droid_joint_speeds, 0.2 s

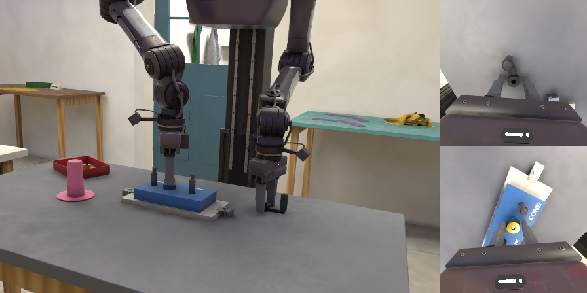R joints 63 1 -111 62 -58 -15 -151, 419 18 70, 0 0 -100, -84 -54 0, 36. L joints -20 -7 5 92 14 -71 60, 320 240 15, 0 0 -100, 98 -17 0, 42. Torso joints 945. Base. Camera 1228 546 362, -88 -43 -21, -44 89 5

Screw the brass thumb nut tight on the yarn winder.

[0.00, 0.00, 0.00, 0.01, 0.00, 0.00, 0.00, 1.00, 0.00, 0.00, 0.00, 0.00, 0.00, 0.00, 0.00, 0.62, 0.000, 0.000, 0.000, 0.00]
